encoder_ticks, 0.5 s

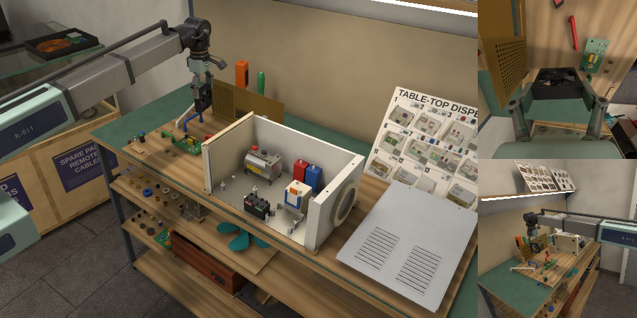R joints 0 96 173 182 0 -96 79, 862 -4 183, 0 0 -100, -98 -18 0, 79. Torso joints 701. Base. Camera -33 -926 829, 61 52 -60, 63 -77 -2
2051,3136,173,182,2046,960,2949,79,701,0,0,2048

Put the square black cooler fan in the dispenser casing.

2134,3224,163,172,2048,874,2674,68,701,0,0,2048
